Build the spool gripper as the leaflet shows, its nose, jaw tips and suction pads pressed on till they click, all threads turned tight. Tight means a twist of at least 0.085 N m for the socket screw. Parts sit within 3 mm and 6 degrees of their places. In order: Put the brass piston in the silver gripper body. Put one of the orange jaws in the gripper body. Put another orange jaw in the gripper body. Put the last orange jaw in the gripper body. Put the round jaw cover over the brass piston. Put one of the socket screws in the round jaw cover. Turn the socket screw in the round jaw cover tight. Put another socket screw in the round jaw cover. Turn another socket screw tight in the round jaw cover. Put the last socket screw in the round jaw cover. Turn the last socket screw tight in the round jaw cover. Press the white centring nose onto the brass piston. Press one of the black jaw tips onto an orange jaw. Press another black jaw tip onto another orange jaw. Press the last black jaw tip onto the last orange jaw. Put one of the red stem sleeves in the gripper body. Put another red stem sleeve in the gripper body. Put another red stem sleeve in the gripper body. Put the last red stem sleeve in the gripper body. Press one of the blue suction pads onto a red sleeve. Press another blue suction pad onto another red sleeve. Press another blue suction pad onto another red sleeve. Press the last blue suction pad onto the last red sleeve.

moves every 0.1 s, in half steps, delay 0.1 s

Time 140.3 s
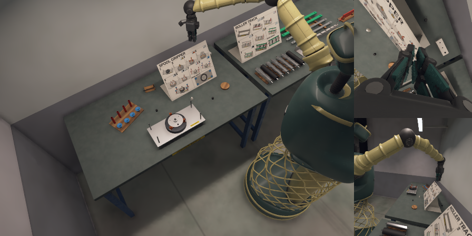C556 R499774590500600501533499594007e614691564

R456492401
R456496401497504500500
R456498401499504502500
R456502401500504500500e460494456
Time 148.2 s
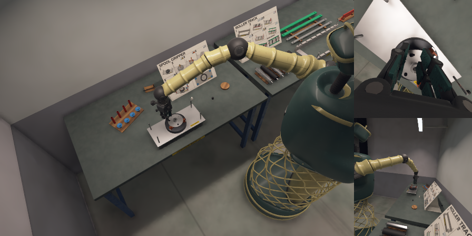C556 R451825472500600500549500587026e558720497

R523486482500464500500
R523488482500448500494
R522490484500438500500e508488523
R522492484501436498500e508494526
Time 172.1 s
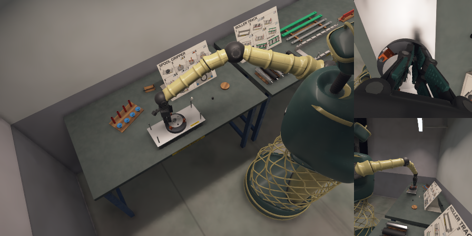C556 R451834470500600501470499595008e556730503

R507502487498400499500
R508502489498400499500
R511502491498400499500e503516530
R512502494498406499500e504518532
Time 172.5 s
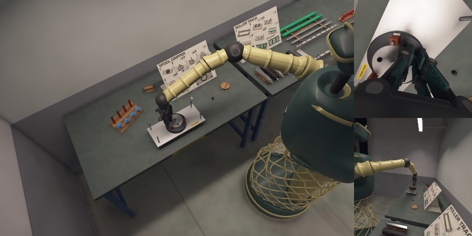C556 R452834468500600501413499550009e557733508

R512502497497424498500
R508502499498444499500
R506504499500470497500
R504506498
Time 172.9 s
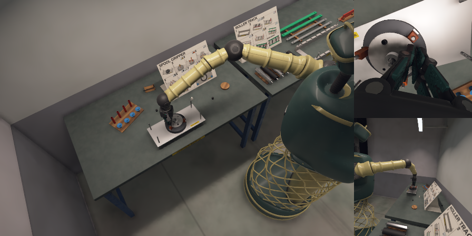C556 R454834467500600500400500502008e557734511

R501506498500498500500
R501506498500498500500
hold
hold
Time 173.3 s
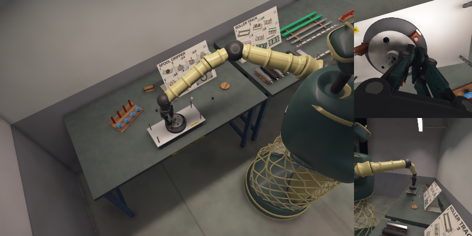C556 R454834467500600501400500499008e557734511

R498506499498526499500
R494506501498554499500
R490506503500582500500e497498483
R489506505499604502500e495492479
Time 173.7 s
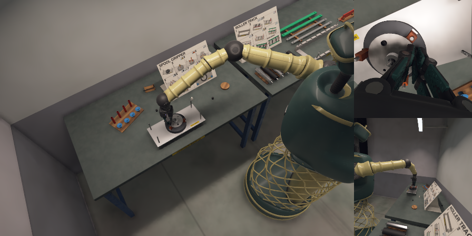C556 R453834467501600500403501525008e557734508

R490506507499614502500e498488479
R493506510502616501500e498488479
R495506511502616501500
R498504513500618500500
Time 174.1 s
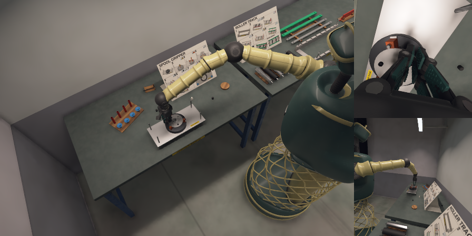C556 R451834469500600499453501588008e556731504

R501504513500614500500
R503504512502612501500e502476480
R506504512502612501500e501478481
R509504511500614500500
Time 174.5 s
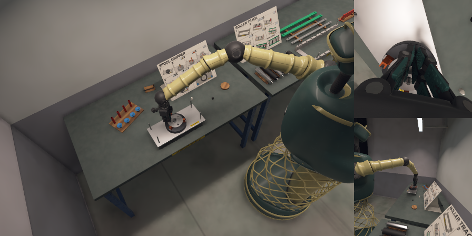C556 R450835472499600499535501594008e557726500

R511504508501614498500
R513504507501616498500
R512504504501608498500e503480475
R512504501501588498500e504490498
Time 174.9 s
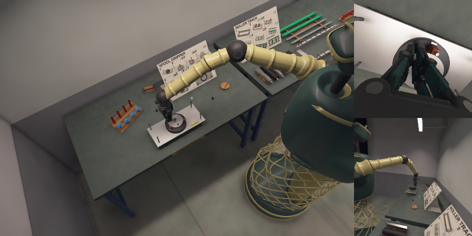C556 R453835474499600499593501537008e557720494

R507504500500550500510e502500514
R500502500500498500506
R494502498501450498500e497528535
R487500493501414498500e496560571
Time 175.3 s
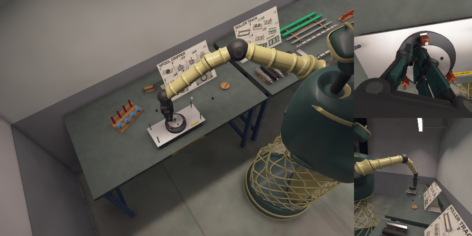C556 R453835474499600500598501518014e557722499

R486500495498396499500e496580584
R487500498498394499500e499566556
R490498493500396500500e495542524
R495498484500394500500e496528509
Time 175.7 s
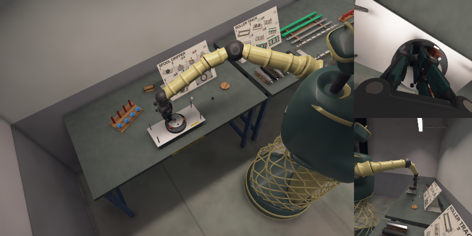C556 R451835473500600499559500581014e557735510

R496500485500392500500e496522505
R498500486500392500500e498518503
R502500487500392500500e498516506
R506500485500392500500e502514511
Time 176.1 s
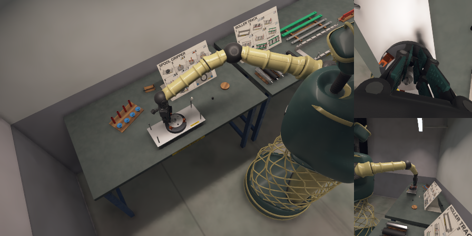C556 R450835470500600499483501599014e556740512

R508498486500392500500e502514514
R510500490500392500500e501512513
R512500494501392498500e504512515
R514500495501396498500e504512518
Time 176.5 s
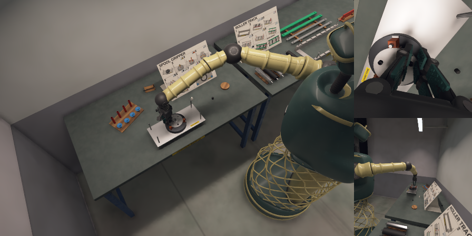C556 R452834468500600500416500555014e557742515

R512500497500414500500e506506519
R508500499500442500486e503504512
R503502500500494500500
R494500501500544500500
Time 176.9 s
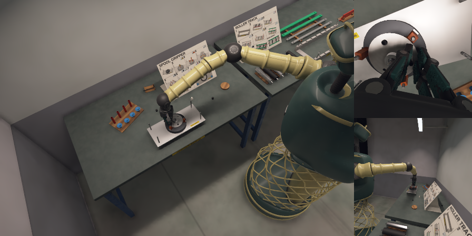C556 R454834467500600500400500505008e557743517

R492500501500580500500
R489500505500600500500
R491500506499608502500
R493500510499610502500
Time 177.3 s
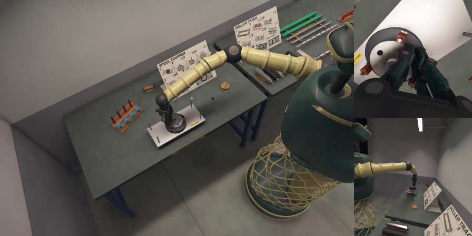C556 R452835468501600500415501553008e557741514

R495500511502610501500e499486487
R497500510503610500500
R500500510500608500500
R503500512500608500500e503476490
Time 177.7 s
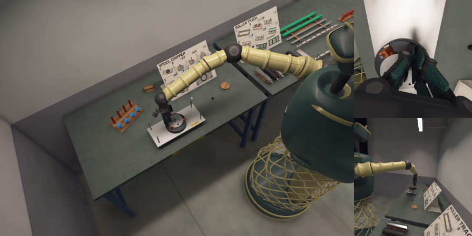C556 R450835471500600499492501600008e557736510

R505500511500608500500e501478491
R509500509500608500500e503474490
R510500507500608500500e503470485
R511500505501610498500e503472482
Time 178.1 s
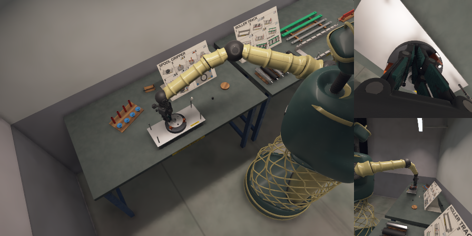C556 R451835473499600499566501575008e557731508

R513500502501606498500e502470480
R512500501500590500500e503472482
R508500499500566500510e502480487
R502500497500516500506
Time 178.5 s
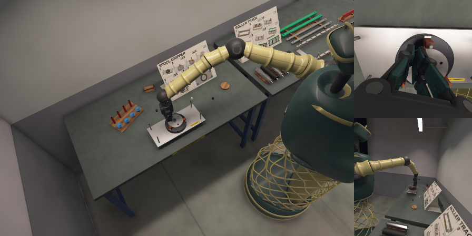C556 R453835474499600500598501518008e558726506

R496500499501466498500e498514506
R490500500501428498500e499546536
R487498498500406500500e497554542
R488500496500398500500e497542525
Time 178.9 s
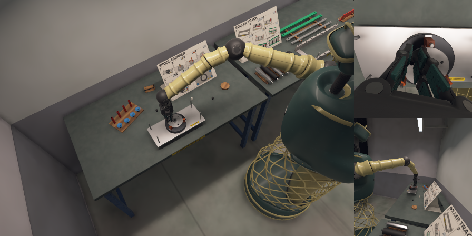C556 R453834474500600500594500534014e557729508

R490498490500396500500e496530509
R492498484500394500500e496526505
R495500486500394500500e495524504
R497500488500394500500e498522506
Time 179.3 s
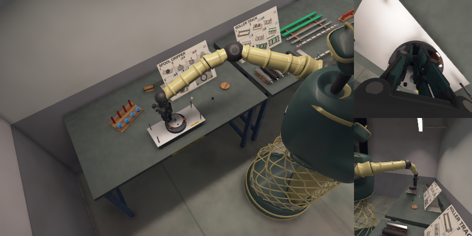C556 R450834472500600500534500594014e557738512

R501502486500394500500e498520506
R503500485501390498500e499518504
R506500485501392498500e501518508
R509500487500394500500e501514513
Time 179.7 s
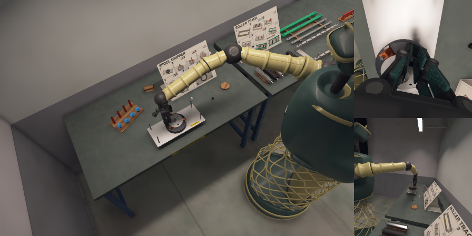C556 R450834469500600500464500593014e556741513

R511502491500392500500e505508516
R512500497500390500500e504508518
R512500497500402500500e503508517
R511502498500424500500e502506514
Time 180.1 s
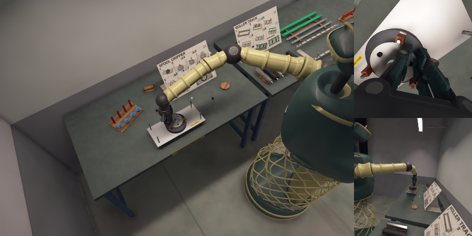C556 R453834467500600500404500529014e557744517

R506502499500464500486e501506508
R499500502500514500500
R493500503500560500500
R490500503500590500500
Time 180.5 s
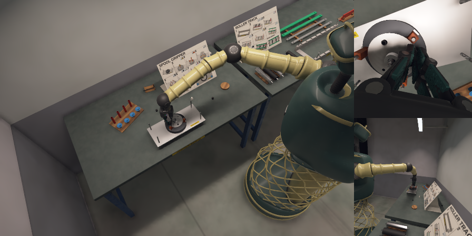C556 R453835467500600500402500518008e557744517

R489500505500604500500
R491500509500610500500
R493500510500610500500e497484483
R497500510502610501500e500484490
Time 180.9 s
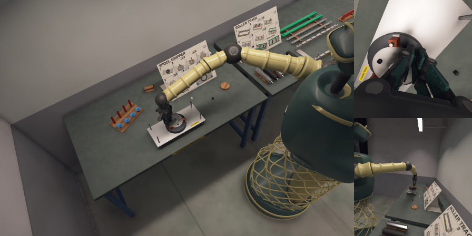C556 R451835469500600499442501582008e556740512

R499500512502608501500e501482491
R502500511500610500500e501480491
R505500511500610500500e501478491
R507500510500608500500e501472488
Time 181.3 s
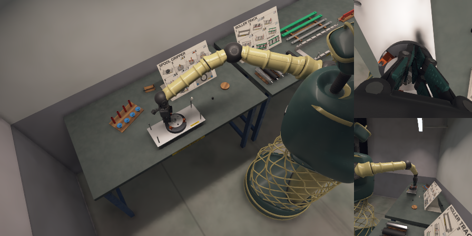C556 R450835472500600499520501598008e557736511

R510500507500606500500e501472488
R511500505501606498500e504476491
R512500504501604498500
R512500501500598500500
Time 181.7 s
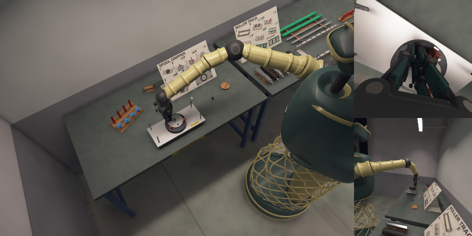C556 R452835474499600500584501555008e558730509

R511500498500584500500
R508500496500562500500e504480488
R505500496500532500500e500494497
R501500496500512500500
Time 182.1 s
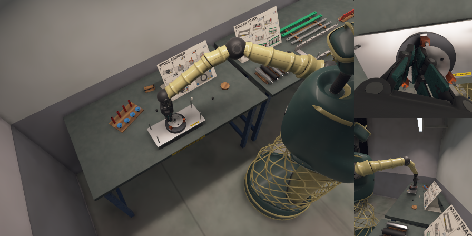C556 R454835475499600500600501503008e558726507

hold
hold
R496500495498474499510
R492498494498446499506e498522513
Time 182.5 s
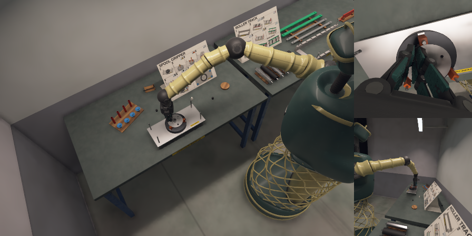C556 R454835475500600500600500503008e558727507

R489498495500422500500e496534522
R486498492500404500500e496538519
R485498489498396499500e496536512
R488498486497394500500e497528510
